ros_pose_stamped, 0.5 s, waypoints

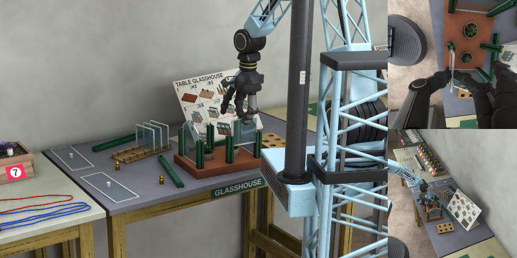R 536 200 191, 8 3 -100, 94 32 9, 0, tips 0 -12 175, 30 97 176, 0 9 178, -30 96 176. Base. Camera -1418 648 792, 94 -13 -31, -14 -99 -1
pose: {position: {x: 0.5361, y: 0.2001, z: 0.1909}, orientation: {x: 0.584, y: 0.811, z: 0.036, w: 0.026}}
gripper: {position: 0.0000}
thumb: {thumb_x: 0.0000, thumb_y: -0.0120, thumb_z: 0.1755}
index: {index_x: 0.0303, index_y: 0.0970, index_z: 0.1757}
middle: {middle_x: 0.0000, middle_y: 0.0090, middle_z: 0.1779}
ring: {ring_x: -0.0303, ring_y: 0.0958, ring_z: 0.1761}
base: {forward: 0.0000, left: 0.0000, turn_left: 0.000}

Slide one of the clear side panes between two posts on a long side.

pose: {position: {x: 0.5364, y: 0.1996, z: 0.1424}, orientation: {x: 0.584, y: 0.811, z: 0.035, w: 0.023}}
thumb: {thumb_x: 0.0000, thumb_y: 0.0016, thumb_z: 0.1696}
index: {index_x: 0.0303, index_y: 0.0967, index_z: 0.1758}
middle: {middle_x: 0.0000, middle_y: -0.0121, middle_z: 0.1674}
ring: {ring_x: -0.0303, ring_y: 0.0954, ring_z: 0.1763}
